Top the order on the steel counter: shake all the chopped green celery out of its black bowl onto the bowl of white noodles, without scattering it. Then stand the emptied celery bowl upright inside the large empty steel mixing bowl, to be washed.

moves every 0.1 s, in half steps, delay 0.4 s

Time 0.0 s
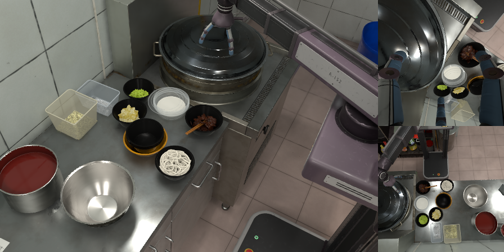C547 R547729579500600500450500413142t500418647i571541647m429541647e561668558

hold
R491500501498510501500t500506500i495497500m505497500
R477500505498526501500t500512500i490494500m510494500
R456500508495548503500t500511500i490494500m510494500
R437500513493568504500t500509499i491495499m509495499
R421500513491588505500t500506500i491495500m509495500
R409498516489602505500t500505500i490495500m510495500
R400498517488612503500t500506500i490494500m510494500
R397498519484616501500t500507500i490494500m510494500
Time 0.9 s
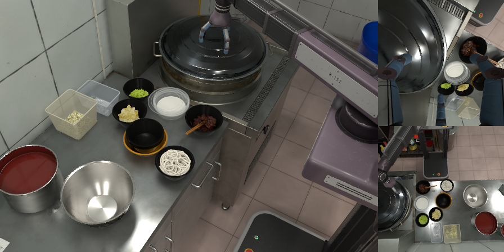C547 R544729579499600499439498421123t500430647i560535647m440535647e559668559

R396498517483620499500t500508500i490494500m510494500
R398496518480620498500t500508500i490494500m510494500
R397496516479620496500t500508500i490494500m510494500
R397496516478620495500t500508500i490494500m510494500
R397496516479618492500t500508500i490494500m510494500
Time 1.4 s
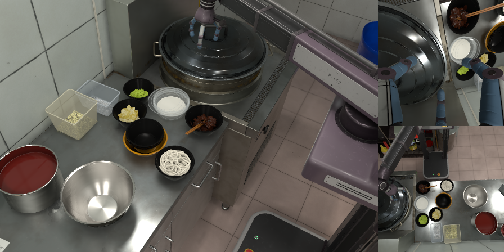C547 R526729582494600493403493477094t500440647i546526647m454526647e546668565

R398496518478618490500t500511500i495497500m505497500
R397494516477618489500t500512500i496498500m504498500
R400494517474618488500t500512500
R402494516473618486500t500504499i492495498m508495498
R402494516472616485500t500514495i480488491m520488491
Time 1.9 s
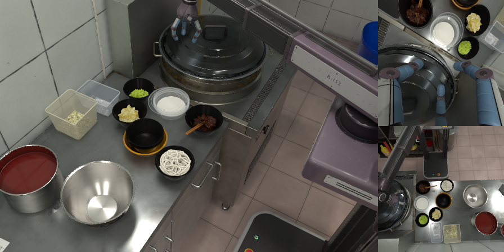C547 R506728585490598486415498553063t500453647i531518647m469518647e530668574

R402492516471616483500t500504499i497498499m503498499
R402492516470614481500t500500501i507504502m493504502
R408492514471608480500
R417494514474596481500
R432494511478580483500m497502501
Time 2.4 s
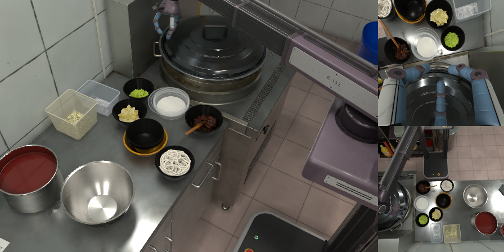C547 R487727588485597479476517596030t500471644i518510643m483510643e515668581

R447494509482562485500
R465496505488542491500
R480498503492524495500
hold
hold
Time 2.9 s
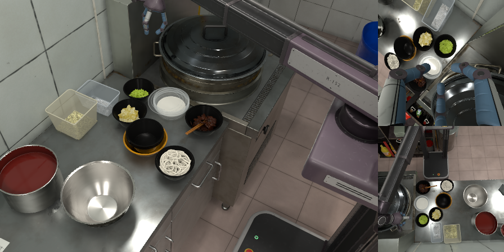C547 R471726591481595473541532586048t500468646i528516646m472516647e500668588

hold
hold
hold
R500506500
R500514500e500516500
R500528500e500528500
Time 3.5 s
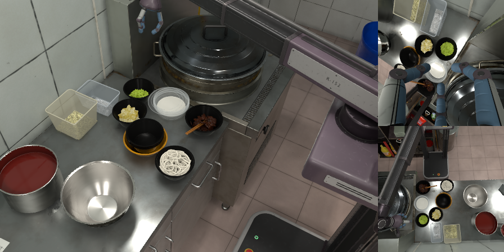C547 R467725591480594472553534577049t500467646i528516646m471516647e497668590

R500542500e500542500
R500554500e500552500
R500566500e498560497
R500578500e496562493
R500578500e494564494
R500576500e498564497
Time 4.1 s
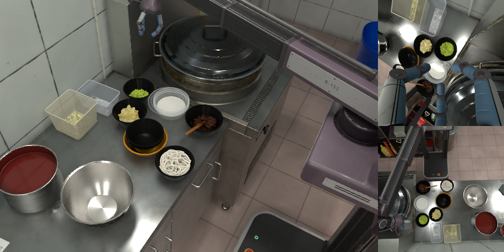C547 R468728591480594472553534577049t500468646i528516646m471516647e497671590

R501576502e499564498
R501576502e500564500
R501574502e500564500
R500574500e500564500
R500574500e499564498
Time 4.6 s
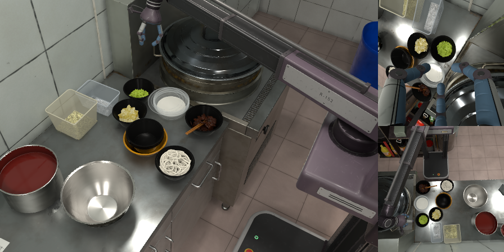C547 R468742591481594473554533578049t500468646i528516646m471516647e496683589

R500574500e499564498
R500576500e499564498
R500574500e499564498
R500576500e499564498
R500574500e499564498
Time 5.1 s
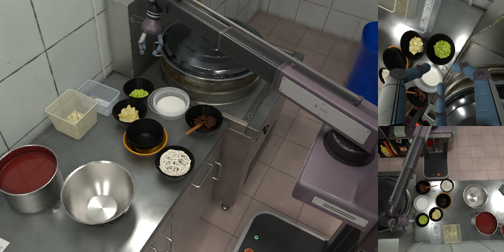C547 R468754591481594473554533578049t500468646i528516646m471516647e496695589

R500576500e499564498
R500574500e500564500
R500574500e499564498
R500574500e499564498
R500570500e500564500
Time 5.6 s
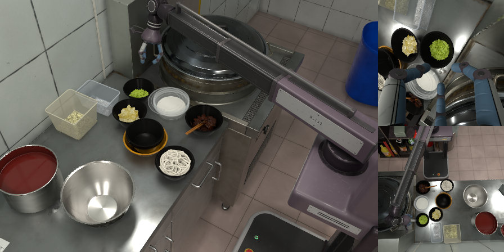C547 R468767591481594473554533578049t500468646i528516646m471516647e496708589

R500564500e502564503
R500552500e503554505
R500536500e502538503
hold
hold
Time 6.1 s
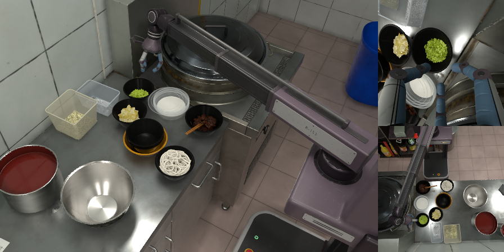C547 R468779591481594473554533578049t500468646i528516646m471516647e496720589

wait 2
R500502500
R500512500e500512500
R500530500e500530500
R500550500e499546498
R500568500e498558497
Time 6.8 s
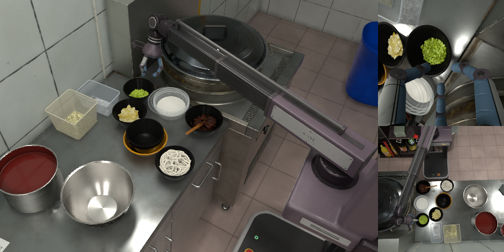C547 R468785591480594472553534577049t500467646i528516646m471516647e497727590

R500576500e495564496
R500576500e495564496
R500568500e500564500
R500554500e502554503
hold
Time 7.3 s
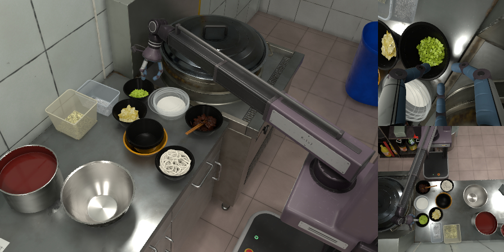C547 R468792591481594472553534577049t500468646i528516646m471516647e497733590

hold
hold
hold
Rt500501500i499499500m502499500
R499500498t500504500i496498500m505497500
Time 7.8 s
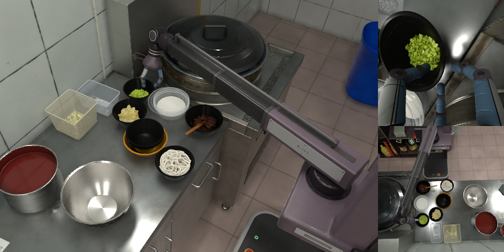C547 R468803591480594472553534577049t500468646i528516646m471516647e497744590

hold
R498500497t500504500i496498500m505497500
R497500495t500504500i496498500m505497500
R498500492t500504500i496498500m505497500
R498500492t500504501m505497500
R498500492t500504500i496498500m505497499
R497500495t500505500i496498500m505497500
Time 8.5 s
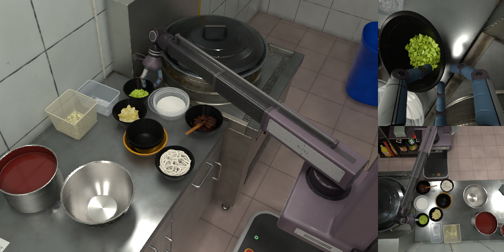C547 R467803591480594472553534577040t500472646i524514646m476514647e497745590

R497500495t500505500i496498500m505498500
R497500495t500505500i496498500m504498500
R497500495t500505500i496498500m505497500
Rt500505500i496498500m504497500
Rt500505500i496498500m504497500
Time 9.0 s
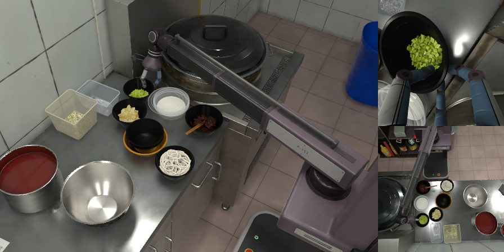C547 R467803589480594472553534577026t500478647i519511646m484509646e496745589

R499500498t500505500i496497500m505497500
Rt500505500i496497500m505497500
Rt500505500i496497500m505497500
Rt500500499i496497500m501500499
Rt500504498i497498498m505497497
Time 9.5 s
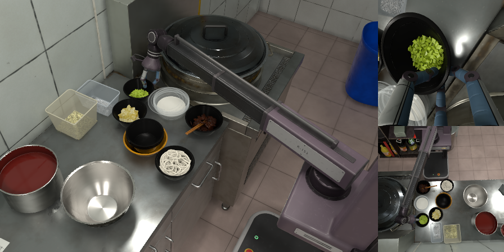C547 R466803589480594472553534577012t500486647i514508646m490506647e496745588

R500500500t500509495i491495494m511493493
Rt500514493i486492491m515490490
Rt500514492i486491490m515489489
R500498500t500513493m514489490
R500490500e500490500
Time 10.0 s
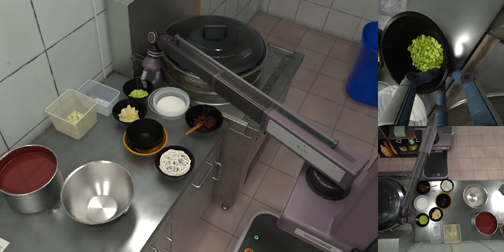C547 R466803589480594472553534577003t500489647i509506647m494504647e496745588

R500476500e500476500
R500456500m513489490e501460502
R500438500e502446503
R500426500m515490489e503438505
R500422500e504436507
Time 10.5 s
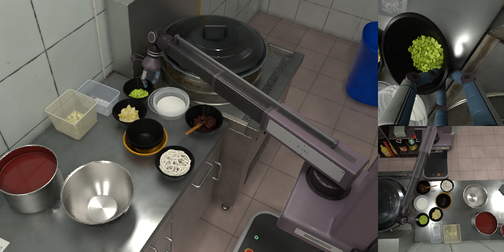C547 R466802589480594472553534577000t500491646i507505645m496504646e496745588

R500424500e502436503
R500424500e502436503
R500426500e501436502
R500434500e498436497
R500450500e497448495
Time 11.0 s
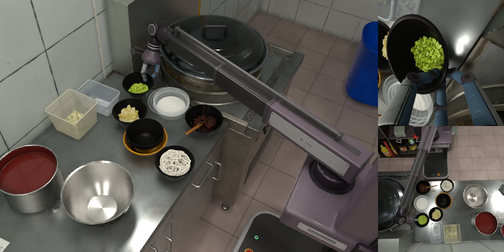C547 R466791588480593471553536577000t500490646i507505645m496504646e496735588

hold
hold
R500496500
hold
hold
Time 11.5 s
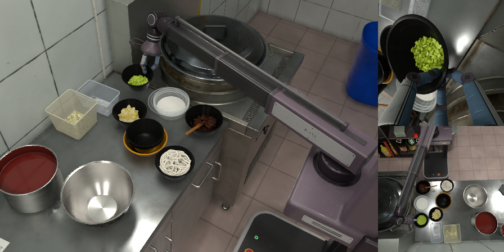C547 R466780589480594472553535577000t500490646i507505645m496504646e496723588

R502496480498498504500
R503494458495496508500
R504488430492492514500
R505484405488490519500
R507478385487488525500
R509474370485486528500
R511470362486484530500
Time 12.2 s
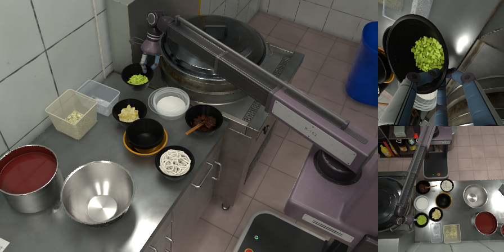C547 R466779587479593471552535577000t500490646i507505645m496504646e496721586

R512466359484484531500
R513464358484484531500
R513460358484484531500
R516458358484484531500
R519456359484486531500
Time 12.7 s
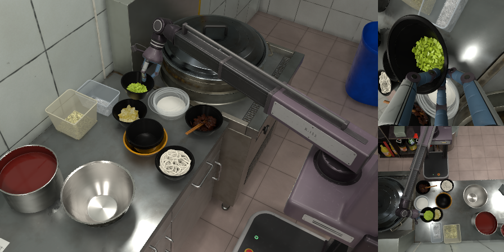C547 R467775565468587462540549578000t500490646i507505645m496504646e505721571

R521456363486486530500
R523454361486486530500
R524452363486486530500
R527450364484486531500
R530448366483486529500
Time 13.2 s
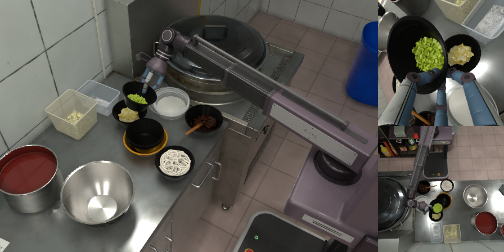C547 R470767538457575450521562575000t500490646i507505645m496504646e515721552

R532446365483486529500
R533446367483488529500
R537444369484488531500
R539442368484488531500
R541442372486488530500
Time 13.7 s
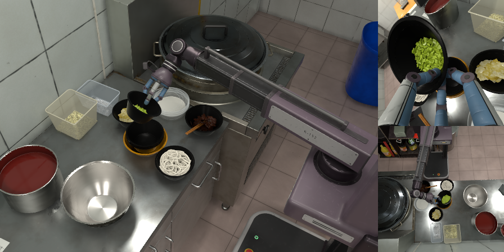C547 R474758512448560439501571570000t500490646i507505645m496504646e525721533

R539446384486488527500
R536452398487490525500
R530460418488492519500
R523468439491494515500
R515480460
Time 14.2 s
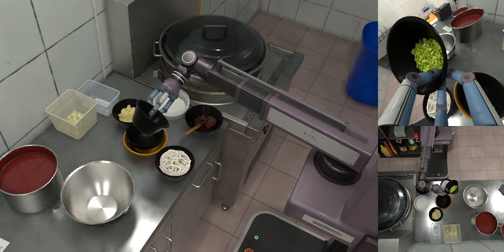C547 R481747486443543430481576562000t500490646i507505645m496504646e536721514

hold
hold
hold
hold
hold
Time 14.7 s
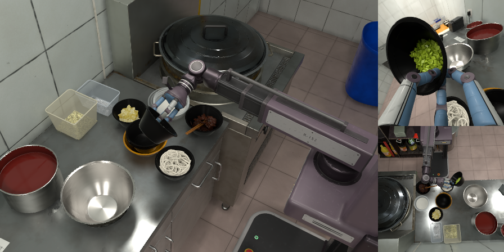C547 R486740470442530424468577555000t500490646i507504645m496504646e542721503

hold
R500502500
R500512500e500512500
R500526500e500526500
R500542500e500544500
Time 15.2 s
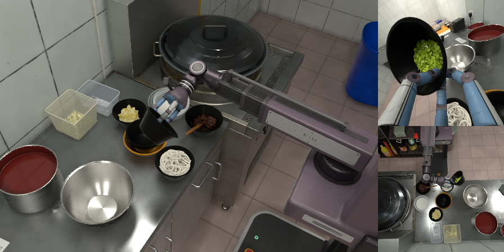C547 R487739469443530424467577555000t500490646i507504645m496504646e543721502

R500558500e498554501
R500572500e497560499
R500574500e497564499
R500574500e497564499
R500572500e498564501
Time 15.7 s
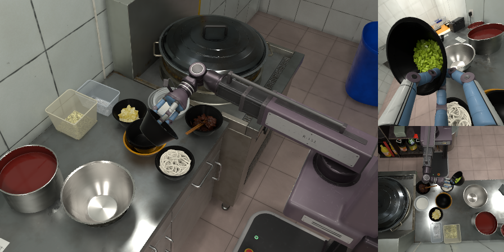C547 R487742469443530424467577555000t500490646i507504645m496504646e543724502

R501570502e498564501
R500572500e498564501
R500568500e498564501
R500570500e498564501
R500568500e498564501
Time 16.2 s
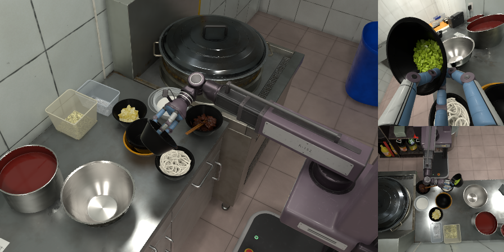C547 R487755469443531424468577556000t500490646i507504645m496504646e543736502

R500568500e498564501
R500568500e500564500
R500568500e500564500
R500560500e501564502
R501548502e501556502
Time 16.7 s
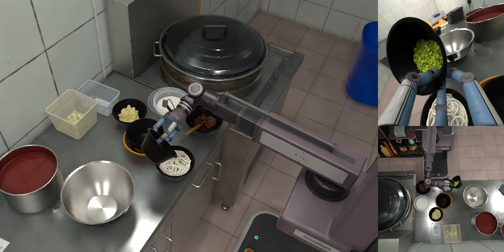C547 R487768469443531424468577556000t500490646i507504645m496504646e543748502

R501532502e501538502
hold
hold
hold
hold
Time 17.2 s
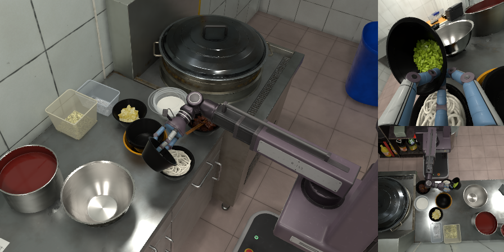C547 R487779469443531424468577555000t500490646i507504645m496504646e543761502

R498496504503500505500
R494494506506498513500
R493490511511498521500
R491486515513496529500
R490484518517496534500
R490482518520496540500
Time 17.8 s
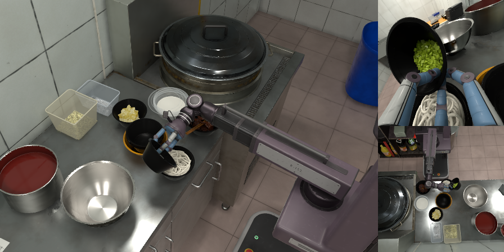C547 R487781470442529424466577555000t500490646i507504645m496504646e543763502

R490482518522496540500
R493482516523494542500
R497480514523492542500
R499480510525492544500
R502480508525490544500
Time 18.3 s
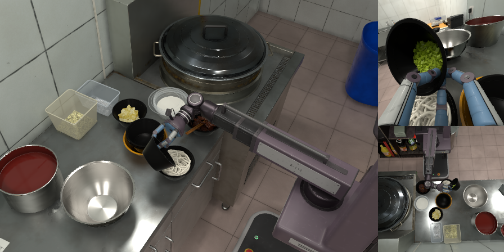C547 R485779473439525425451562561000t500490646i507504645m496505646e543763504

R506480506523490542500
R508480505523488542500
R509480504522488543500
R511478503522488543500
R514478503522488543500
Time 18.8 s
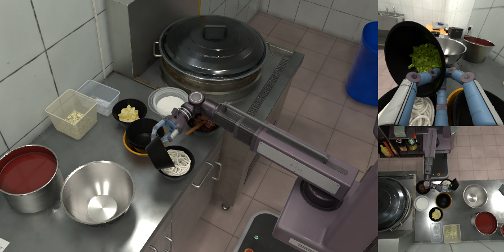C547 R484775475436519425434536566000t500490646i508504645m496505646e544763506

R515476502520488544500
R517476501520488544500
R519476500520488544500
R522478501520488544500
R524478501518488545500
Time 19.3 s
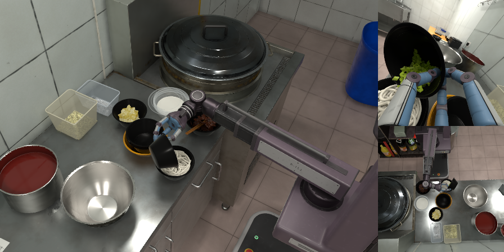C547 R486771475438513423423505563000t500490646i508504645m497505646e545763507

R524478501517488543500
R524478501517488543500
R524480501518488545500
R526482500518488545500
R526482500518490545500
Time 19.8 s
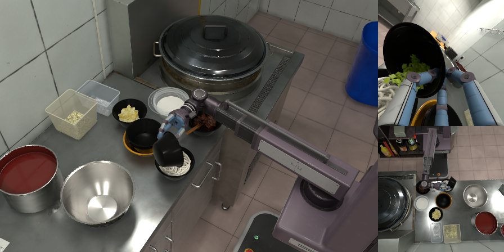C547 R490767475441506419421474556000t500490646i508504645m497505646e546763509

R529484501518490545500
R529486501518490545500
R527488502520492544500
R527488502518492545500
R527488502518492545500
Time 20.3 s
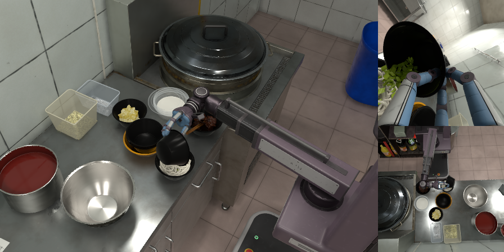C547 R495763476447499415429446545000t500490646i508504645m497505646e547763512

R527488502518492545500
R528486504517494546500
R529482505514494545500
R526478508509496541500
R521476508505496535500
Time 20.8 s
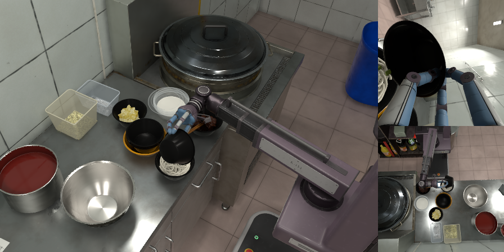C547 R501760476452495412446422533000t500490646i508504645m497505646e549763513

R510482501500498523500
R501488494
R503494501
R507498512
R504500507
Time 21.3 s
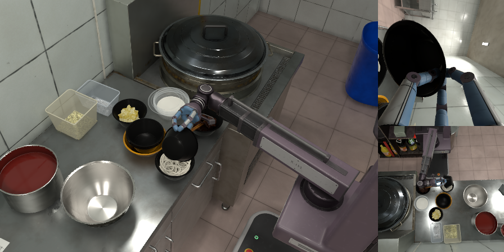C547 R506757477457489410469408526000t500490646i508504645m497505646e551763515

R496500493
R494500490
R499500498
R505500509
R505500509
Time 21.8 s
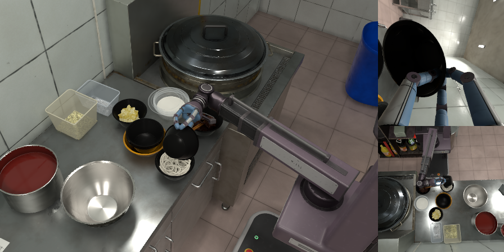C547 R507756478458487410472407526000t500490646i508504645m496505646e551763516

hold
hold
hold
R500498500
R500490500e500488500
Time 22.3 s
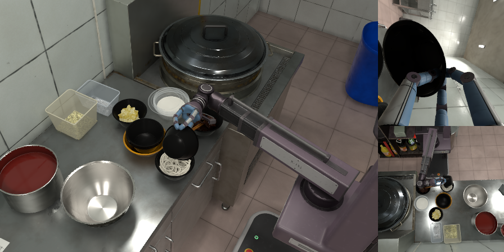C547 R507756477458487410472408526000t500490646i508504645m496505646e551763516

R500476500e500476500
R500460500e500460500
R500444500e500448500
R500430500e500440500
R500424500e499438498
R500424500e499436498
R500428500e500436500
R500428500e500436500
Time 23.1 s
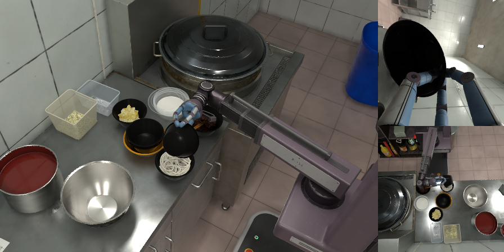C547 R507751477458487410472408526000t500490646i508504645m496505646e551759516

R500430500504500500500e500436500
R500432500e500436500
R500430500e500436500
R500432500e500436500
R500432500e500436500
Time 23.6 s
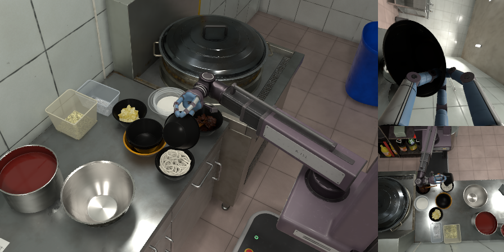C547 R507738477458486410473408527000t500490646i508504645m496505646e551747516

R500430500e500436500
R500432500e500436500
R500430500e500436500
R500434500e500436500
R500442500m513488490e501436502
